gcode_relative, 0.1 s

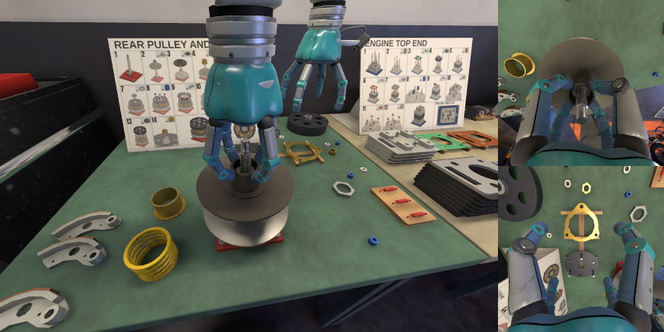R 533 -215 154, 0 0 -100, -70 72 0, 118, tips 0 -66 123, 65 0 123, 0 65 123, -65 0 123. L 345 -39 126, -1 -1 -100, 48 -87 0, 35, tips 0 24 122, 24 0 122, 0 -24 122, -24 0 122. Base. Head -9 38. Camera 162 -14 271, 78 -13 -62, -16 -99 0

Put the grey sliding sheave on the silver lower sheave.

T1 G91 G1 X0.0 Y0.0 Z0.0 A0.0 B0.0 C0.0 S117.9
T2 G91 G1 X-0.2 Y0.1 Z-6.6 A0.0 B0.0 C0.0 S19.7
